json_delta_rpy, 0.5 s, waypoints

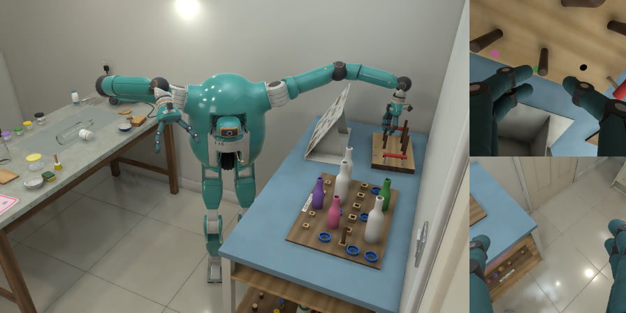R 532 -201 349, 72 27 -64, 35 -94 0, 126, tips 0 -75 146, 12 74 147, -12 74 147. L 100 780 137, 0 -10 -99, 100 -3 0, 33, tips 0 26 146, 12 -24 147, -12 -24 147. Base. Camera 1784 -78 1037, -86 5 -51, 7 100 -1

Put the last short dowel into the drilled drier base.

{"right": {"position": {"x": 0.1, "y": 0.2, "z": -0.1}, "thumb": {"thumb_x": 0.0, "thumb_y": 0.1, "thumb_z": 0.0}, "index": {"index_x": 0.0, "index_y": -0.1, "index_z": 0.0}, "middle": {"middle_x": 0.0, "middle_y": -0.1, "middle_z": 0.0}}, "left": {"position": {"x": 161.1, "y": -85.7, "z": 52.0}, "rotation": {"roll": -0.8, "pitch": -0.1, "yaw": -2.3}, "grip": 0.27, "thumb": {"thumb_x": 0.0, "thumb_y": 0.6, "thumb_z": 0.2}, "index": {"index_x": 0.0, "index_y": -0.7, "index_z": 0.0}, "middle": {"middle_x": 0.0, "middle_y": -0.6, "middle_z": 0.0}}, "base": {"forward": -0.1, "left": 0.1, "turn_left": 0.0}}
